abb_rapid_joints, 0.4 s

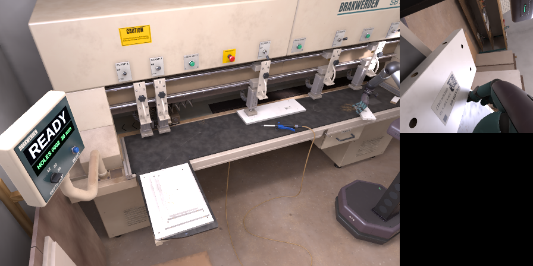R joints 7 64 -24 81 -128 -91 -32, 501 -43 19, 28 51 -82, -85 53 4, 96, tips 15 -12 123, 20 95 127, 4 106 125, -12 107 122, -28 104 103. Torso joints 783. Base. Camera -548 2001 1327, 68 -36 -64, -47 -88 0
MoveAbsJ [6.5,63.9,-24.2,80.7,-127.7,-90.6,-31.5], vmax, fine, tool0;
g_MoveTo 96.0;
Set_thumb [14.8,-12.3,122.9];
Set_index [20.5,95.2,127.1];
Set_middle [3.6,105.8,125.3];
Set_ring [-12.2,106.6,121.6];
Set_little [-27.5,103.7,102.6];
Set_torso [782.7];
Set_base [0.0,0.0,0.0];

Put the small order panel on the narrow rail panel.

MoveAbsJ [6.7,64.1,-25.1,80.8,-131.4,-91.8,-34.9], vmax, fine, tool0;
Set_thumb [14.9,-12.3,123.0];
Set_index [21.5,99.2,126.1];
Set_middle [3.6,105.9,125.2];
Set_ring [-12.2,106.8,121.6];
Set_little [-27.8,104.6,102.0];
Set_base [0.0,0.1,0.0];
